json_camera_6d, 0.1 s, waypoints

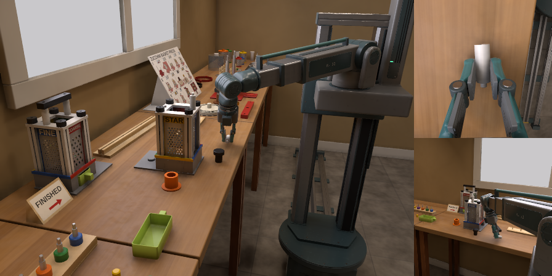R 79 -2 1287, 3 76 65, 99 8 -14, 16. Base. Camera 508, 2 -93 -37
{"arm": {"position": [0.079, -0.002, 1.287], "rotation": [0.156, -0.646, 0.747, 0.987, 0.076, -0.140], "gripper": 0.016}, "base": [0.000, 0.000, 0.000]}

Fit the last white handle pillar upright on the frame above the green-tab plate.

{"arm": {"position": [0.051, -0.061, 1.244], "rotation": [0.177, -0.386, 0.905, 0.980, 0.154, -0.125], "gripper": 0.009}, "base": [0.000, 0.000, 0.000]}
